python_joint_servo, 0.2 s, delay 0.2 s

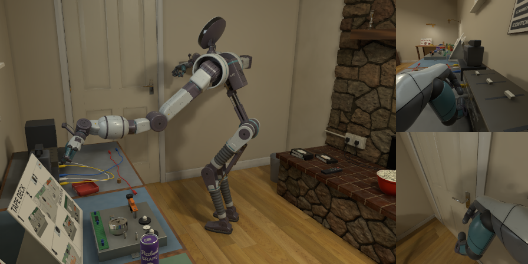R joints 106 96 -73 125 -93 46 -121, 605 -398 1114, 14 56 -82, 96 -26 -1, 14, tips 24 35 133, 26 83 135, 9 55 93. L joints 62 34 41 49 -55 -67 109, 562 1052 815, 21 57 -79, 78 -59 -22, 0, tips 23 -43 133, 28 -70 137, 9 -56 80. Torso joints 438. Base. Camera -670 2229 1446, 36 -89 -28, -93 -38 1
right.servo_j([1.848, 1.682, -1.279, 2.185, -1.619, 0.796, -2.108])
right.gripper.move(0.014)
right.move_thumb(0.024, 0.035, 0.133)
right.move_index(0.026, 0.083, 0.135)
right.move_middle(0.009, 0.055, 0.093)
left.servo_j([1.090, 0.595, 0.713, 0.850, -0.968, -1.168, 1.898])
left.gripper.move(0.000)
left.move_thumb(0.023, -0.043, 0.133)
left.move_index(0.028, -0.070, 0.137)
left.move_middle(0.009, -0.056, 0.080)
torso.move(0.438)
base.move(0.000, 0.000, 0.000)

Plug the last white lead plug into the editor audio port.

left.servo_j([1.090, 0.595, 0.713, 0.848, -0.968, -1.167, 1.900])
left.gripper.move(0.006)
left.move_thumb(0.024, -0.037, 0.133)
left.move_index(0.027, -0.077, 0.136)
left.move_middle(0.009, -0.055, 0.082)
base.move(0.000, 0.000, -0.001)
